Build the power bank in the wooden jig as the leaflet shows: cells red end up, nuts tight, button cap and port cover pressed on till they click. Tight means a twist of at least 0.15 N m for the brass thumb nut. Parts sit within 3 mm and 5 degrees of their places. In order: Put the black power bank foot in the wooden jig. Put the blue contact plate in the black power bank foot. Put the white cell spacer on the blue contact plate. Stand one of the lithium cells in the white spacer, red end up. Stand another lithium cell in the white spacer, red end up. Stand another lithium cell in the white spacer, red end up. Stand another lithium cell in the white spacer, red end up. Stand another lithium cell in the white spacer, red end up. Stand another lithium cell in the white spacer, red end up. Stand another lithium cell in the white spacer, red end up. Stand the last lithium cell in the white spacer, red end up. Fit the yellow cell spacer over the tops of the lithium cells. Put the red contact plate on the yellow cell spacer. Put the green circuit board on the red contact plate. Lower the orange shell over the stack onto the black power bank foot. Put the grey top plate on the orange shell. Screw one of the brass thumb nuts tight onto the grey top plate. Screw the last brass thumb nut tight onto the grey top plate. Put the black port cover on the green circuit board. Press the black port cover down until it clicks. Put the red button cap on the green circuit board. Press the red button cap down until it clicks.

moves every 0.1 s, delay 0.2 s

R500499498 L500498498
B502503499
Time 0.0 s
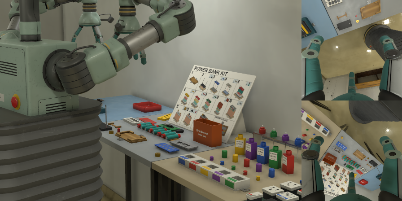C512 R479551692500600500432500574142t500418647i571541647m429541647e521513640 L435550786500600500568500426142t500582647i571459647m429459647e370509764

B506510495
B513521491
B520531486
B527541482
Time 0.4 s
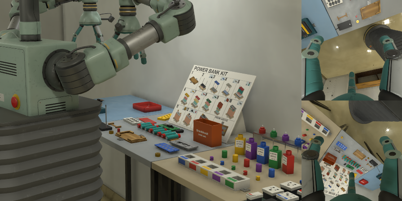C512 R480551694500600500433500574142t500418647i571541647m429541647e520513643 L436549788500600500567500425142t500582647i571459647m429459647e371509768

B532548478
B535554476
B537557474
B539559473
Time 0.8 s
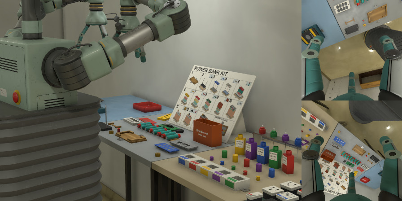C512 R479551713500600500438500578142t500418647i571541647m429541647e517513658 L441550810500600500562500422142t500582647i571459647m429459647e376509791

B539558473
B537556475
B534552477
B530546479
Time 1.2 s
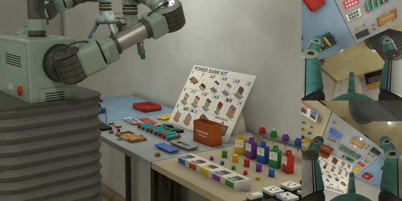C512 R480551732500600500443500582142t500418647i571541647m429541647e515513672 L449550831500600500557500418142t500582647i571459647m429459647e381509814

B524538483
L499497495 B518528487
B511518492
hold
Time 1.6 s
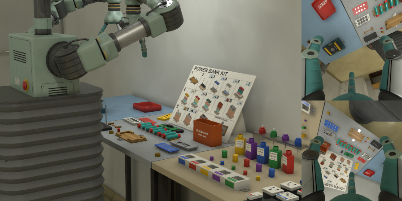C512 R483551750500600499448500585142t500418647i571541647m429541647e513513689 L457550851500600499552500415142t500582647i571459647m429459647e389509840

hold
hold
hold
hold
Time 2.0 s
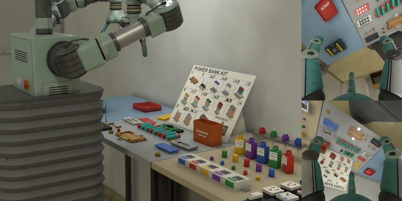C512 R483551750500600500448500586142t500418647i571541647m429541647e513513690 L458549851500600500552500414142t500582647i571459647m429459647e390509842

hold
hold
hold
hold
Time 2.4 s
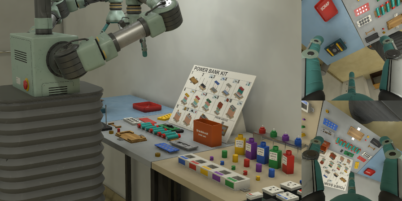C512 R483551751500600500448500586142t500418647i571541647m429541647e513513691 L458550852500600500552500414142t500582647i571459647m429459647e390509842

hold
hold
hold
hold
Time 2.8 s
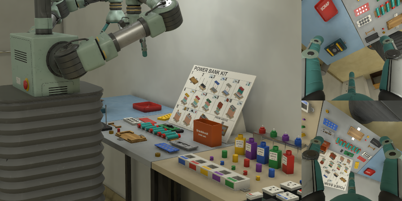C512 R483551750500600500448500586142t500418647i571541647m429541647e513513691 L458549851500600500552500414142t500582647i571459647m429459647e390509842

hold
hold
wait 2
R503508494500495500500t500504500i497498500m503498500 L497507492500494500500t500496500i496502500m504502500
R506518490500489500500t500512500i490494500m510494500 L495518486500487500500t500488500i489506500m511506500
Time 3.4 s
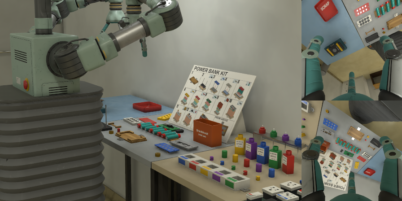C512 R483551751500600500448500586142t500418647i571541647m429541647e513513691 L458550852500600500552500414142t500582647i571459647m429459647e390509842

R512532484500481500500i490494500m510494500 L492533477500477500500t500488500i490506500m510506500
R515541480500476500500t500510499i491495499m509495499 L490543471500470500500t500490500i491506500m509506500
R519551476500471500500t500507499i491495499m509495499 L488552465500463500500t500493500i491506500m509506500
R521557473500467500500t500506500i490495500m510495500 L486557462500460500500t500495500i490506500m510506500
